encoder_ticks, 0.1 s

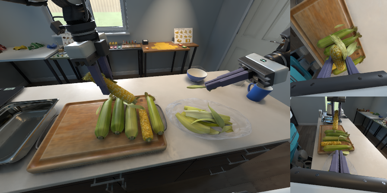R joints 75 94 -64 102 146 -74 -64, 411 -321 233, 27 81 -52, 94 -33 -3, 3. L joints 135 13 -125 79 -39 77 117, 486 52 227, 2 -10 -99, 93 -36 5, 40. Torso joints 390. Base. Head -12 41. Camera 153 -20 452, 74 -15 -66, -21 -98 0
2907,3121,1324,3212,3708,1207,1322,3,3588,2200,630,2949,1600,2928,3375,40,390,0,0,2048,1913,2516

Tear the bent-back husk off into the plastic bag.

2907,3118,1327,3222,3705,1211,1329,0,3590,2202,630,2954,1600,2927,3377,0,390,0,0,2048,1911,2514
